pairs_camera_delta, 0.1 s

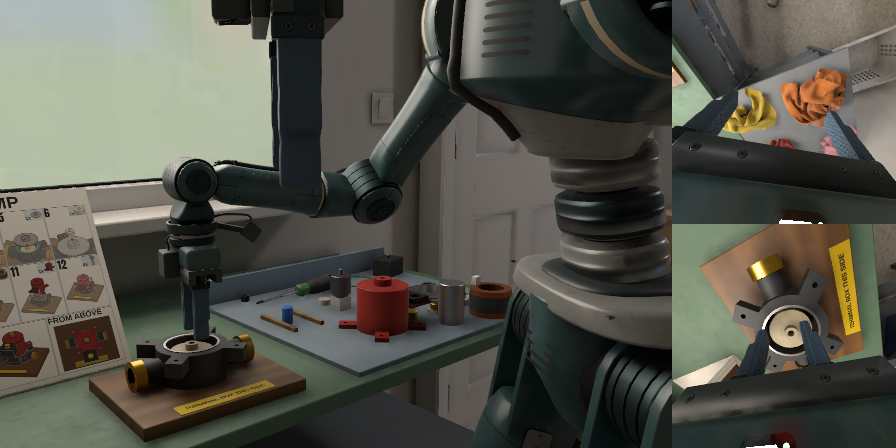R -200 145 947, 1 99 16, 48 14 -87, 40. L -26 -41 399, 0 99 17, 12 17 -98, 110. Base. Camera 393, 0 -99 -17

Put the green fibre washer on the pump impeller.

R: position x=+19 y=-15 z=+39 rotation rx=+0.0 ry=+3.4 rz=+0.6 | L: position x=+0 y=+0 z=+0 | base forward=+0 left=+0 turn_left=+0.0
